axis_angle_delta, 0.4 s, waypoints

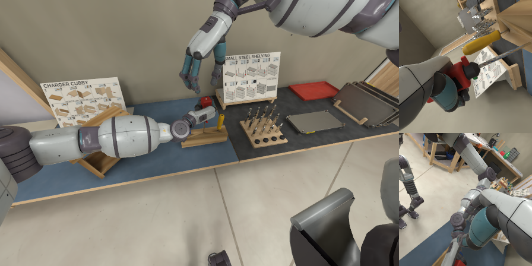R 548 -196 1211, 1 -1 -100, -21 98 -1, 46, tips 22 25 153, 30 92 154, 6 91 154. L 713 -278 1011, 92 -38 -2, 38 92 -12, 0, tips 13 -56 140, 27 -38 131, 8 -44 97. Base. Head -22 49. Camera 192 -30 1430, 60 -25 -76, -38 -92 0

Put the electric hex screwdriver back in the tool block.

right position: -0.1 0.1 0.1; thumb: 0.0 0.0 0.0; index: 0.0 0.0 0.0
left position: 0.0 0.4 -0.8; rotation: -0.03 -0.06 1.00 4.1; thumb: 0.4 -1.8 -0.8; index: -0.1 0.4 -0.3; middle: 0.0 0.5 -0.5
base: 0.0 0.0 0.0
head: 0.1 0.0
